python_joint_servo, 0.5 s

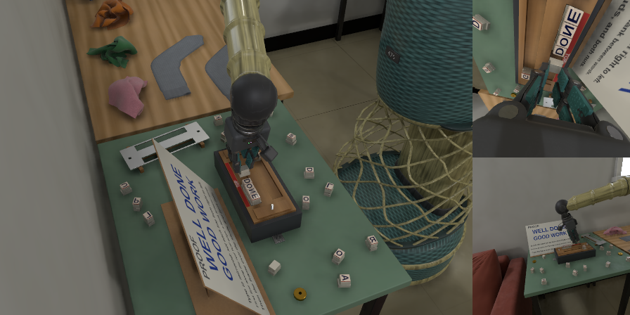R joints 108 0 74 79 107 95 -16, 727 193 115, 0 -31 -95, 100 1 0, 19. Torso joints 478. Camera 973 863 822, -24 -67 -70, -94 35 -2
arm.servo_j([1.891, -0.007, 1.287, 1.377, 1.864, 1.666, -0.279])
arm.gripper.move(0.019)
torso.move(0.478)

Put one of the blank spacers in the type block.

arm.servo_j([1.876, -0.026, 1.265, 1.368, 1.851, 1.660, -0.257])
arm.gripper.move(0.000)
